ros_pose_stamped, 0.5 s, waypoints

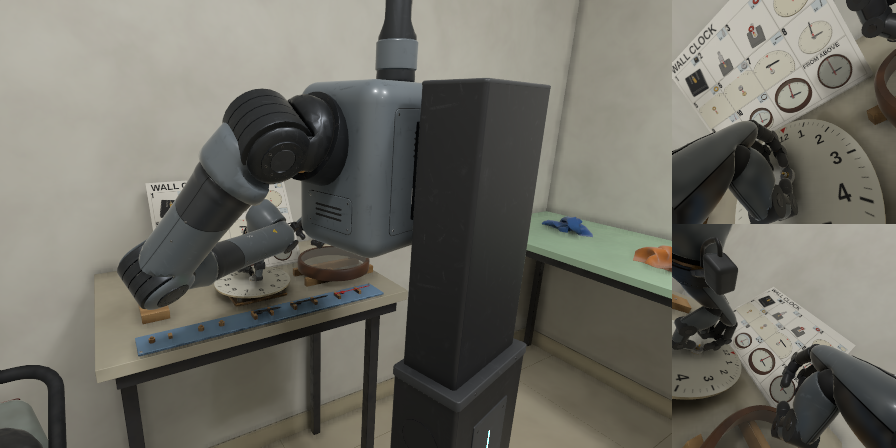R 490 -178 108, 41 12 -91, 87 25 42, 8, tips 17 29 108, 25 63 108, 6 44 75, -13 40 66. L 511 2 38, 1 -1 -100, -100 0 -1, 7, tips 17 -27 108, 25 -57 108, 6 -44 75, -13 -40 67. Base. Camera -387 534 483, 70 -66 -27, -68 -73 1
right_pose: {position: {x: 0.4896, y: -0.1777, z: 0.1076}, orientation: {x: 0.585, y: 0.781, z: 0.173, w: 0.131}}
right_gripper: {position: 0.0077}
right_thumb: {thumb_x: 0.0171, thumb_y: 0.0290, thumb_z: 0.1078}
right_index: {index_x: 0.0254, index_y: 0.0629, index_z: 0.1084}
right_middle: {middle_x: 0.0056, middle_y: 0.0436, middle_z: 0.0749}
right_ring: {ring_x: -0.0131, ring_y: 0.0404, ring_z: 0.0664}
left_pose: {position: {x: 0.5111, y: 0.0018, z: 0.0377}, orientation: {x: -0.705, y: 0.709, z: -0.006, w: 0.001}}
left_gripper: {position: 0.0068}
left_thumb: {thumb_x: 0.0174, thumb_y: -0.0271, thumb_z: 0.1078}
left_index: {index_x: 0.0249, index_y: -0.0569, index_z: 0.1084}
left_middle: {middle_x: 0.0056, middle_y: -0.0440, middle_z: 0.0746}
left_ring: {ring_x: -0.0131, ring_y: -0.0404, ring_z: 0.0669}
base: {forward: 0.0000, left: 0.0000, turn_left: 0.000}

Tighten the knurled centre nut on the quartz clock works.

right_pose: {position: {x: 0.4894, y: -0.1775, z: 0.1078}, orientation: {x: 0.585, y: 0.781, z: 0.173, w: 0.131}}
right_gripper: {position: 0.0080}
right_thumb: {thumb_x: 0.0171, thumb_y: 0.0287, thumb_z: 0.1072}
right_index: {index_x: 0.0258, index_y: 0.0631, index_z: 0.1085}
right_middle: {middle_x: 0.0056, middle_y: 0.0436, middle_z: 0.0750}
right_ring: {ring_x: -0.0132, ring_y: 0.0404, ring_z: 0.0665}
left_pose: {position: {x: 0.5098, y: 0.0022, z: 0.0356}, orientation: {x: -0.706, y: 0.708, z: -0.004, w: 0.000}}
left_gripper: {position: 0.0000}
left_thumb: {thumb_x: 0.0194, thumb_y: -0.0457, thumb_z: 0.1002}
left_index: {index_x: 0.0236, index_y: -0.0426, index_z: 0.1006}
left_middle: {middle_x: 0.0056, middle_y: -0.0441, middle_z: 0.0692}
left_ring: {ring_x: -0.0132, ring_y: -0.0404, ring_z: 0.0621}
base: {forward: 0.0000, left: 0.0000, turn_left: 0.001}
